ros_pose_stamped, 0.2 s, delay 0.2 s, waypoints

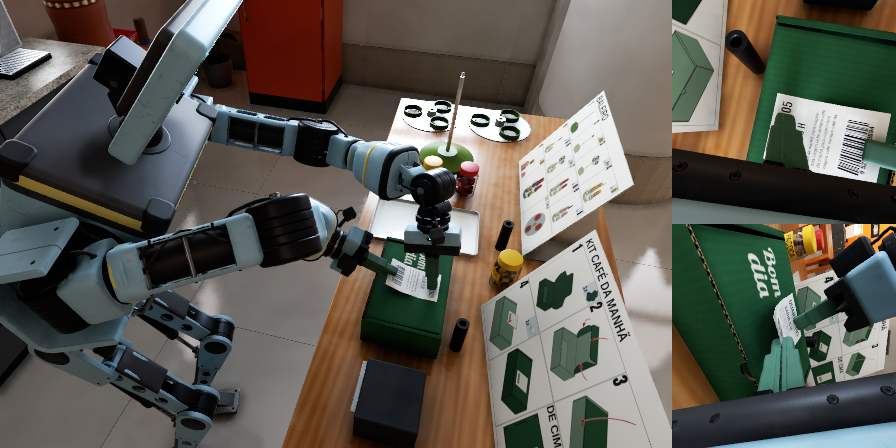R 575 -2 95, 90 -21 -38, 36 -10 93, 0. L 662 -27 91, 8 -44 -89, -95 23 -19, 0. Base. Camera 482 -669 856, -3 73 -68, 100 4 1
right_pose: {position: {x: 0.5747, y: -0.0019, z: 0.0950}, orientation: {x: 0.655, y: 0.510, z: 0.351, w: 0.434}}
right_gripper: {position: 0.0000}
left_pose: {position: {x: 0.6621, y: -0.0266, z: 0.0909}, orientation: {x: 0.586, y: -0.777, z: 0.205, w: 0.106}}
left_gripper: {position: 0.0000}
base: {forward: 0.0000, left: 0.0000, turn_left: 0.000}

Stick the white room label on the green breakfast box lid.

right_pose: {position: {x: 0.5750, y: -0.0023, z: 0.0957}, orientation: {x: 0.655, y: 0.510, z: 0.351, w: 0.433}}
right_gripper: {position: 0.0140}
left_pose: {position: {x: 0.6629, y: -0.0260, z: 0.0843}, orientation: {x: 0.587, y: -0.777, z: 0.203, w: 0.106}}
base: {forward: 0.0001, left: -0.0003, turn_left: -0.001}
